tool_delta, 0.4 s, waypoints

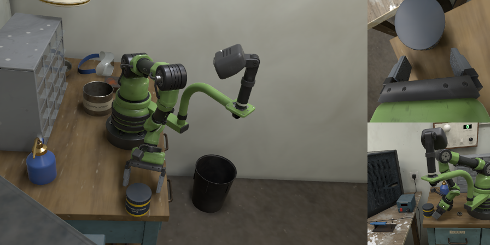R -11 749 710, -8 81 -58, -99 0 13, 88. Camera 779, 9 58 81, 99 -15 0

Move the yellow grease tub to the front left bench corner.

R520499503500500500505
